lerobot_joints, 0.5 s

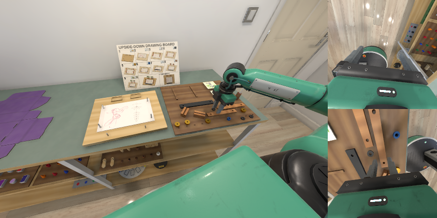R joints 102 92 -100 125 -89 92 -45, 398 -465 56, -1 0 -100, -98 20 1, 31. L joints 98 130 -93 128 -91 95 -103, 200 602 44, 0 -1 -100, 98 -19 0, 110. Torso joints 494. Base. Head -23 46. Camera 126 -32 486, 64 -27 -72, -39 -92 0
{"right_j1.pos": 101.9, "right_j2.pos": 91.8, "right_j3.pos": -99.7, "right_j4.pos": 124.7, "right_j5.pos": -88.6, "right_j6.pos": 92.2, "right_j7.pos": -45.3, "right_grip.pos": 28, "left_j1.pos": 97.7, "left_j2.pos": 129.9, "left_j3.pos": -93.1, "left_j4.pos": 127.5, "left_j5.pos": -91.5, "left_j6.pos": 95.1, "left_j7.pos": -103.1, "left_grip.pos": 100, "t1.pos": 493.5, "forward.pos": 0.0, "left.pos": 0.0, "turn_left.pos": 0.0, "pan.pos": -23.1, "tilt.pos": 45.7}

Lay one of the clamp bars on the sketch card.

{"right_j1.pos": 98.8, "right_j2.pos": 91.5, "right_j3.pos": -101.5, "right_j4.pos": 125.5, "right_j5.pos": -92.0, "right_j6.pos": 88.3, "right_j7.pos": -44.3, "right_grip.pos": 28, "left_j1.pos": 97.7, "left_j2.pos": 129.9, "left_j3.pos": -93.1, "left_j4.pos": 127.5, "left_j5.pos": -91.5, "left_j6.pos": 95.1, "left_j7.pos": -103.1, "left_grip.pos": 100, "t1.pos": 493.6, "forward.pos": 0.0, "left.pos": 0.0, "turn_left.pos": 0.0, "pan.pos": -23.1, "tilt.pos": 45.7}
